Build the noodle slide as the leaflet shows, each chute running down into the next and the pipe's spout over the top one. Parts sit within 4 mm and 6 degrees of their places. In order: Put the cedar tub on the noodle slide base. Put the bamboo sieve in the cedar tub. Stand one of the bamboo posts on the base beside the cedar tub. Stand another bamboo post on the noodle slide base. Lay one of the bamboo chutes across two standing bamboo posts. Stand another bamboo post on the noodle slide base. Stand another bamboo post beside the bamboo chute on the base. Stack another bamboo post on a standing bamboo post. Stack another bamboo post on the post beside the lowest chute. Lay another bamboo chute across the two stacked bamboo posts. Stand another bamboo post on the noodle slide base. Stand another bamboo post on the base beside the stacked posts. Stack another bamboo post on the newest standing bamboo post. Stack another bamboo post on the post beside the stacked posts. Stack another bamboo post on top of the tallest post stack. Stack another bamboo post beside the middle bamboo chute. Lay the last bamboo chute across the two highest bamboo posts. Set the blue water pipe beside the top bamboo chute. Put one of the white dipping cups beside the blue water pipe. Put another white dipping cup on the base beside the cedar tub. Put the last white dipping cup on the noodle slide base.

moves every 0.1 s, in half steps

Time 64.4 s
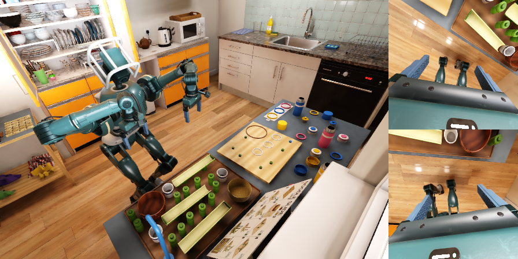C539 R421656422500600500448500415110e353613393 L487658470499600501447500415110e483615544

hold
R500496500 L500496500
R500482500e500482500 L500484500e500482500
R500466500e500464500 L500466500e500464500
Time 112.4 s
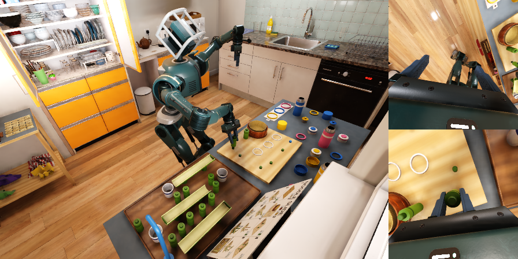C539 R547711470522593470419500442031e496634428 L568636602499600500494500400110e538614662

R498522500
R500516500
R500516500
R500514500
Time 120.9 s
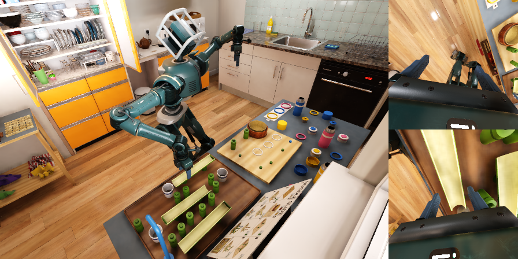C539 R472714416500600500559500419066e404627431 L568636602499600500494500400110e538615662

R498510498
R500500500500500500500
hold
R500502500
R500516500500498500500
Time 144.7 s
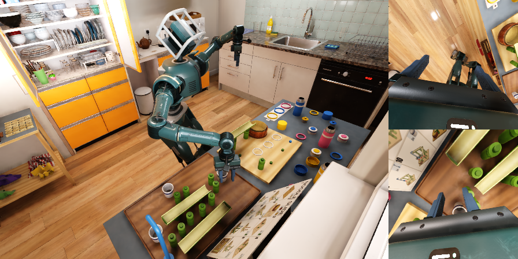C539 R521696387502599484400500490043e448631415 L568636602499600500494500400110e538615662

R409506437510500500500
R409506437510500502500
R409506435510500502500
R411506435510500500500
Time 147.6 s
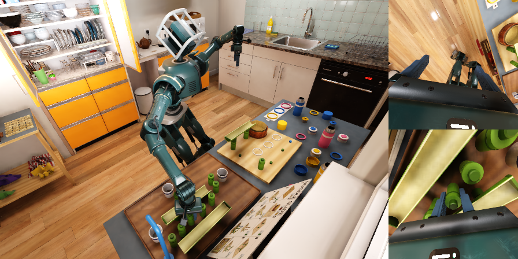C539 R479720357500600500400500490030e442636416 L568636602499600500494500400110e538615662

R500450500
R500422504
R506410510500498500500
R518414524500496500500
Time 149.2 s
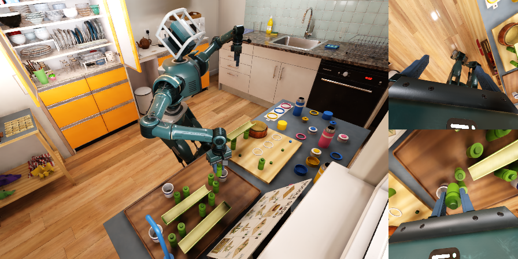C539 R518697407500600499409499458030e444630415 L568636602499600500494500400110e538615662

R567508587500484500500
R567510587502484498500
R569510587502482498500
R569510587500482500500e584502507
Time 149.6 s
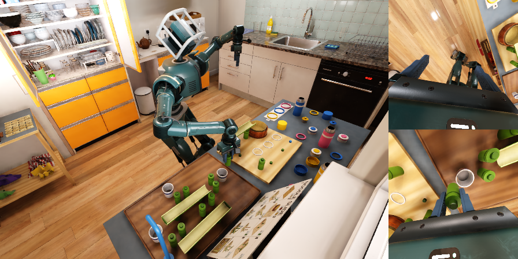C539 R532699426500600500415500448030e458631415 L568636602499600500494500400110e538615662

R569508589500482500500e584498511
R567508587500484500500
R565510585500484500500
R561516577500486500500
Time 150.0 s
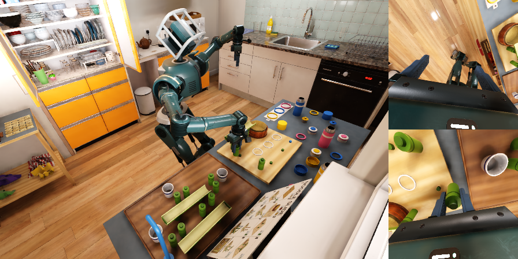C539 R546701444500600500422499438030e476632418 L568636602499600500494500400110e538615662

R553524567500488498500
R535534546500492498500
R520542526500494500500
R508528510
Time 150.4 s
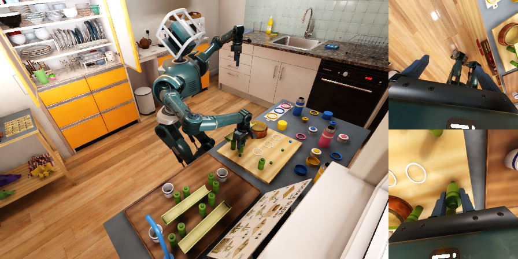C539 R554706454500600500426500433030e488635423 L568636603499600500494500400110e538615662

R502510502
R500500500
hold
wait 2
R498514498
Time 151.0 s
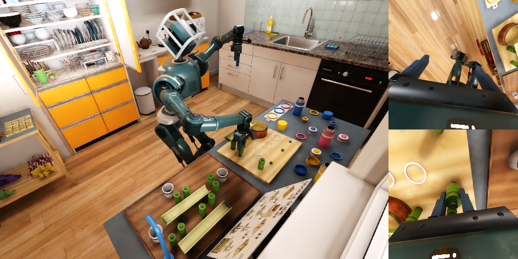C539 R554709455500600500427500432030e488636423 L568636602499600500494500400110e538615662

R498530496
R498532498
R500522500
R500516500
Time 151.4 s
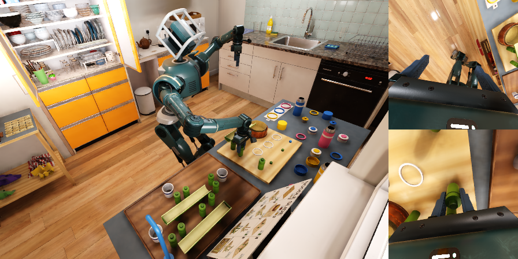C539 R554714454500600500427500432030e488639424 L568636602499600500494500400110e538615662

R500516500
R500516500
R500512500
hold
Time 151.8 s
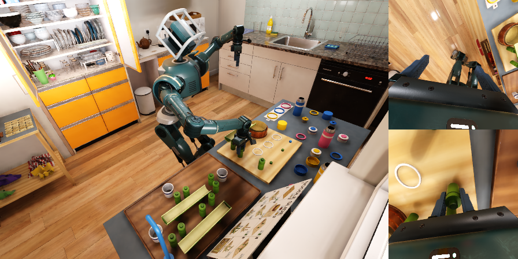C539 R554717454500600500427500432030e489640424 L568636602499600500494500400110e538615662

hold
hold
R500502500500500500513
hold
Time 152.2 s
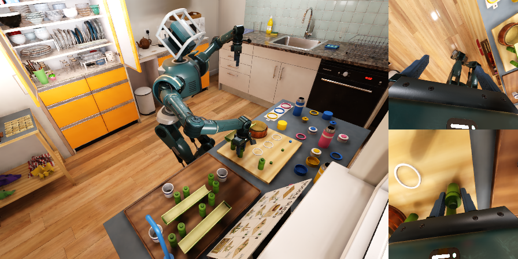C539 R554717454500600500427499432035e489640424 L568636602499600500494500400110e538615662

hold
hold
R500486500
R500462500
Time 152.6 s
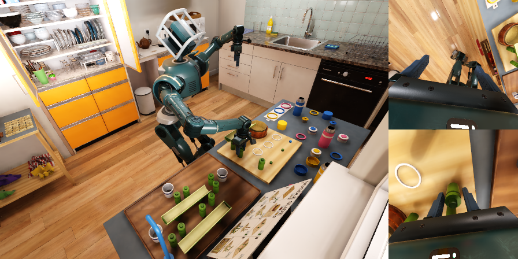C539 R554716454500600500427500432043e488640424 L568636602499600500494500400110e538615662

R498434498
R496414498
R486410490500504500500e476458486
R466424476502510500500e458462479
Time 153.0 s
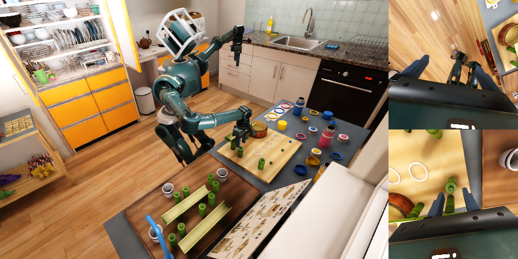C539 R552699453500600500425500434043e485633422 L568635603499600500494500400110e538615662

R444452459502516500500e436474473
R429480443500520500500
R417498435500524500500
R411504431500526500500
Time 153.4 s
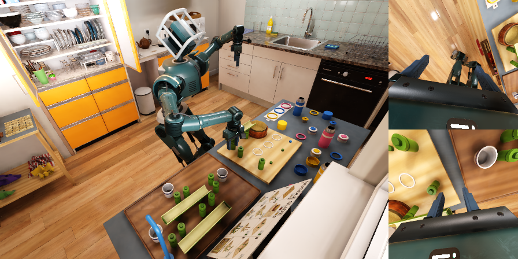C539 R536694441501600500416501446043e468629416 L568636602499600500494500400110e538615662

R409506431500526502500
R411506431500526502500
R411508431500526502500
R409506429500526500500
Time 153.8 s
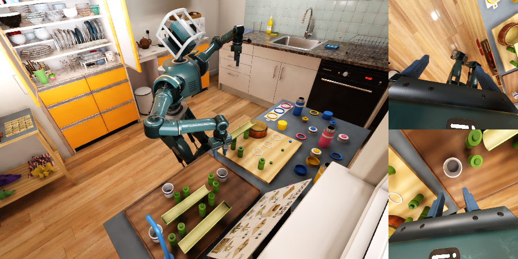C539 R517696426500600500407500463043e446630415 L568636602499600500494500400110e538615662

R409506429500526500500
R409506429500526500500
R411506431500526500500
R411506431500528500500
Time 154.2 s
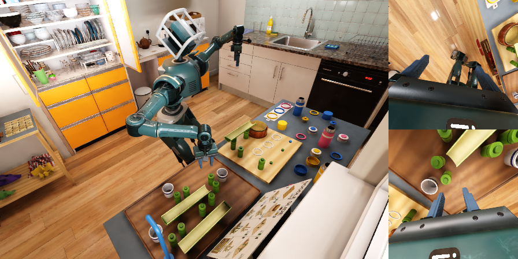C539 R498697411501600500402501481043e426630419 L568636602499600500494500400110e538615662

R411506431500528502500
R409506429500526502500e438500529
R411506429500526500500e444504531 Le498496500
R411506431500526500500
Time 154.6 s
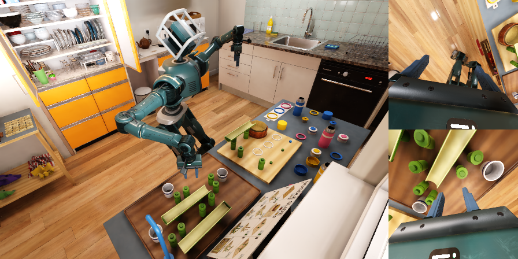C539 R482698398500600500400500498043e412630426 L568636603499600500494500400110e538615662

R415510435500524500500
R423518441500522502500
R443526453498518502500
R464540470498512500500
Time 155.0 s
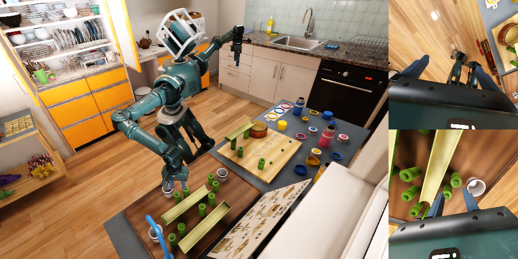C539 R465702385500600500401500515043e407629429 L568636602499600500494500400110e538614662

R482538486
R492520494
hold
hold
R502500500
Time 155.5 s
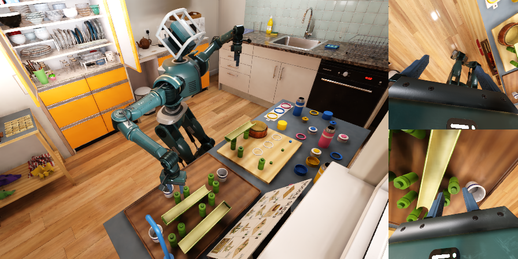C539 R463706384500600500401500516043e407629429 L568636602499600500494500400110e538614662

R502508500
R500524500
R498546500e510506490
R500568500e520508486 Le500500500
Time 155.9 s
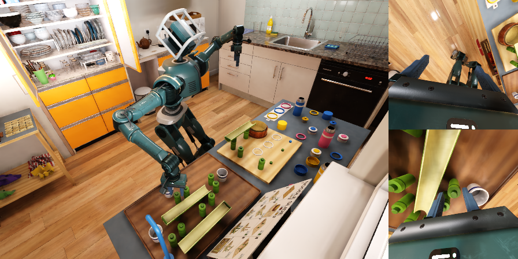C539 R463713384500600500401500516043e408629428 L568636603499600500494500400110e538615662

R500564500e522508488
R500538498
R500514500
R500504500
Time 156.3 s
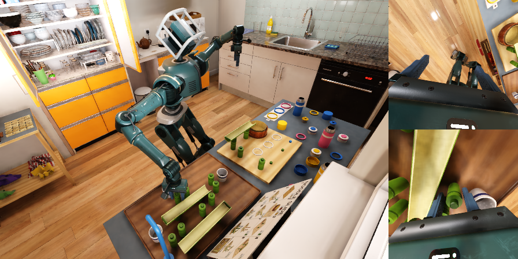C539 R463720384500600500401500516043e411630426 L568636602499600500494500400110e538614662

hold
hold
R500498500500500500481
hold
R500500500
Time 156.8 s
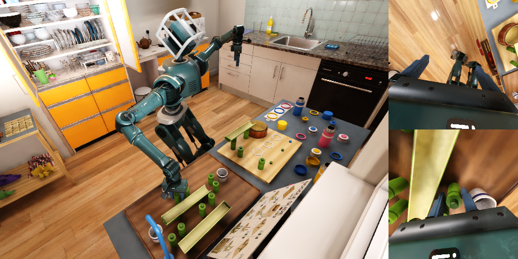C539 R463720384500600500401500516034e411630426 L568636602499600500494500400110e538614662

hold
hold
hold
R500500500500500500493
R500500500500500500504
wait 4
R500476500
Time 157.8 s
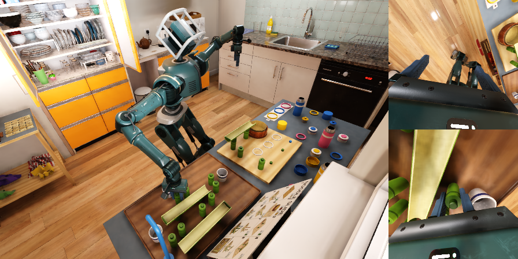C539 R463720384500600500401500516031e411630426 L568636602499600500494500400110e538614662

R500448500
R500420500
R504406504
R522410510
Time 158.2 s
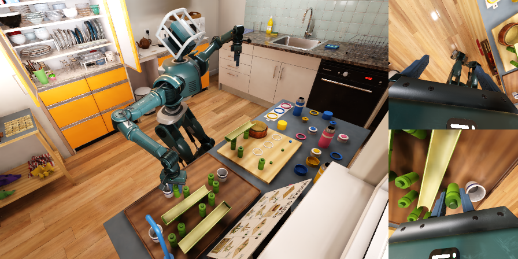C539 R464703384500600499401500517031e407629429 L568636602499600500494500400110e538614662

R544428519502498500500
R570456527502494500500
R590476535500494500500
R602486539500494502500
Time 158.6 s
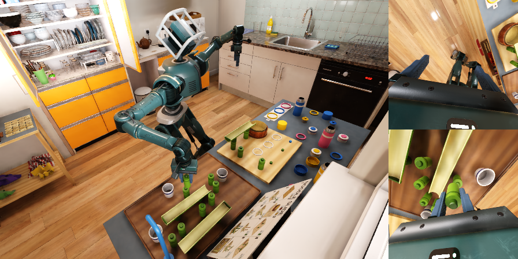C539 R479694390500600500401500513031e412629426 L568636602499600500494500400110e538614662

R605488541500492500500
R607490541500492500500
R605490541500494500500
R607488541500494500500
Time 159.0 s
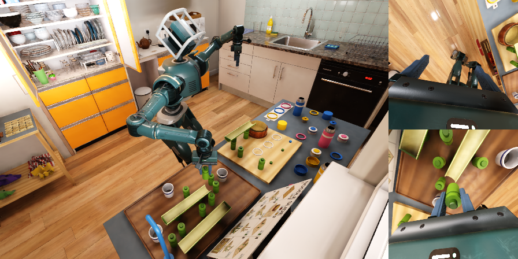C539 R502692399499600500400499508031e427629419 L568636602499600500494500400110e538614662

R605488541500492498500
R605488541500492498500e592494481 Le500500500
R605490541500494500500e598492487
R607488541500494500500e602492493
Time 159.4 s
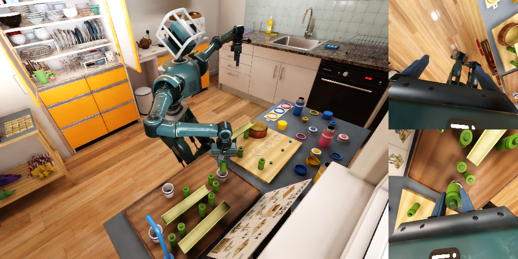C539 R524690408499600500400499503031e447629415 L568636602499600500494500400110e538614662

R605490543500492500500e602494501
R605488541500492498500
R605488541500494498500
R605488541500494498500
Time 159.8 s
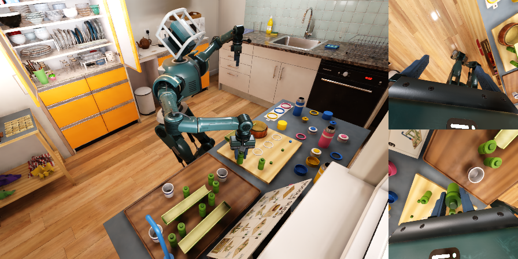C539 R547688417500600500400500498031e469628416 L568636602499600500494500400110e538614662

R605488541500492500500
R607490541500492500500
R605492541500494500500
R594500537500494498500
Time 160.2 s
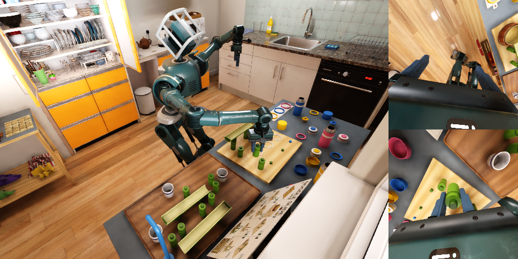C539 R566686424499600500400499494031e491628425 L568636602499600500494500400110e538614662

R578512531500494498500
R554530519
R532542510
R512532502
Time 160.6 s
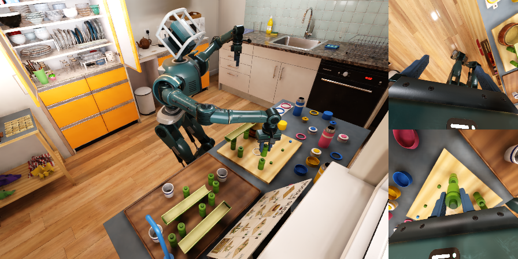C539 R579692429500600500400500491031e503630433 L568636602499600500494500400110e538614662

hold
hold
hold
R498514498
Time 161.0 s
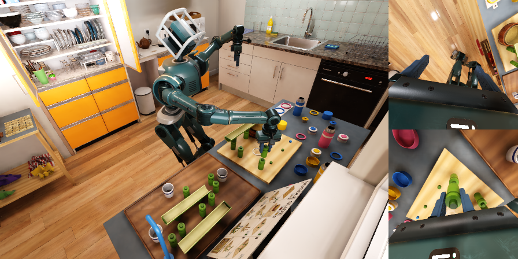C539 R579693429500600500400500491031e504631434 L568636602499600500494500400110e538614662

R498528496
R498530496
R500522500
R500518500
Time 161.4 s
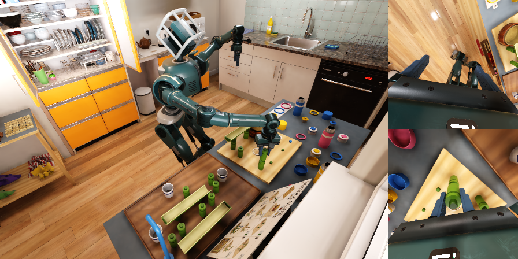C539 R578698429500600500400500491031e504634434 L568636602499600500494500400110e538614662

R500516500
R500514500
R500510500
R500506500
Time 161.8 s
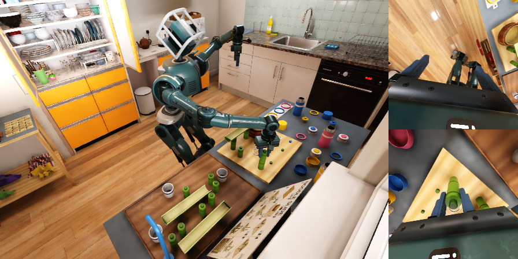C539 R578701429500600500400500491031e504635434 L568636602499600500494500400110e538614662

hold
hold
R500502500500500500512
hold
hold
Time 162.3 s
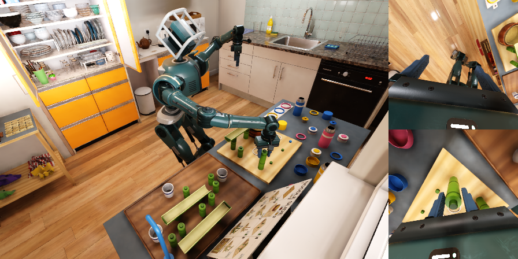C539 R578701429500600500400500491043e504635434 L568636602499600500494500400110e538614662

hold
R500486500
R498464500
R498436500
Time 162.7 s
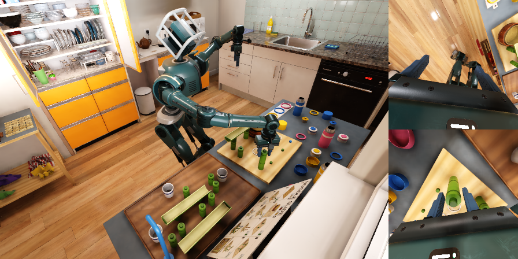C539 R578698429500600500400500491043e503634434 L568636602499600500494500400110e538614662

R496414498498498500500
R482412494498496500500
R460426488496494500500
R436454477494492500505
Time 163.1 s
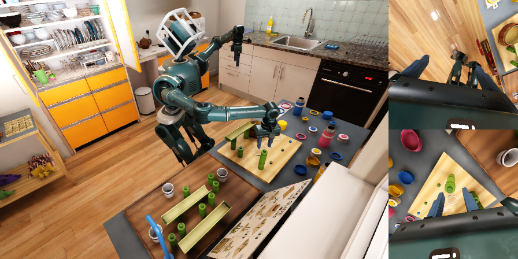C539 R574681428501600498401500489043e499626430 L568636603499600500494500400110e538614662

R418484469492488500500
R406508463490486500500e407494451
R400520461490486498500e397498455
R396524463490486498500
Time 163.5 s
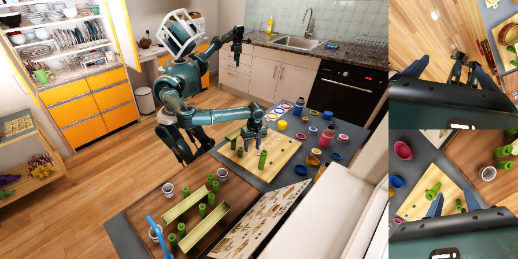C539 R556681420502600492402500479048e479624419 L568636602499600500494500400110e538615662

R394526463490486498500
R396526463490486498500
R398524461490484498500
R396524461490484498500
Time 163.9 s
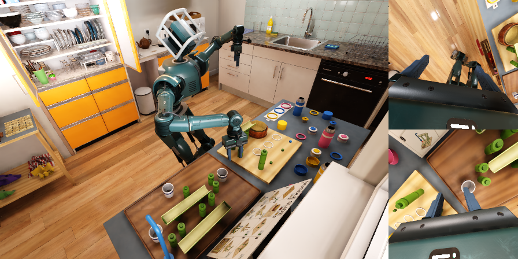C539 R537685413505599485404501470048e456627415 L568636602499600500494500400110e538614662

R396526463490486498500
R398526463490486496500
R398524463490486496500
R398524461490486496500
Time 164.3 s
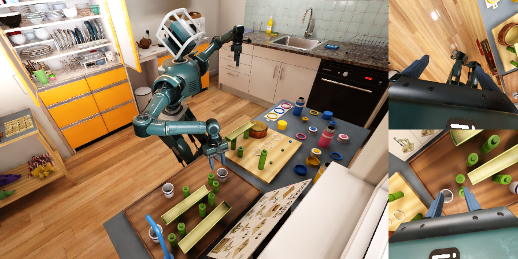C539 R512691404511597478409501459048e432629417 L568636602499600500494500400110e538614662

R398524461490486496500
R398524463490484496500
R398524463490484496500e401504559
R402524465490486496500e411506563
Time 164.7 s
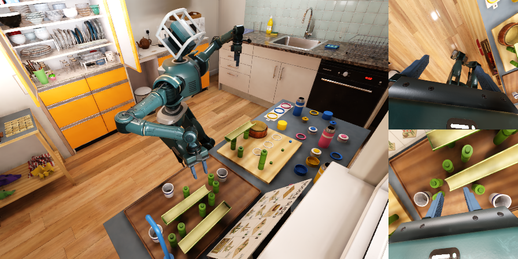C539 R491696396517595473414500448048e409630428 L568636602499600500494500400110e538615662

R410526467492488494500
R430534473494490496500
R456544481496494498500
R480538492
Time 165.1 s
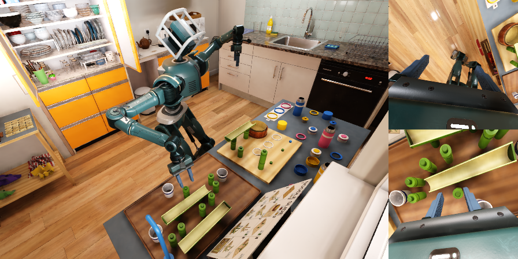C539 R477702391521593470418500442048e398630437 L568636603499600500494500400110e538614662

R492520498498500500500
hold
hold
hold
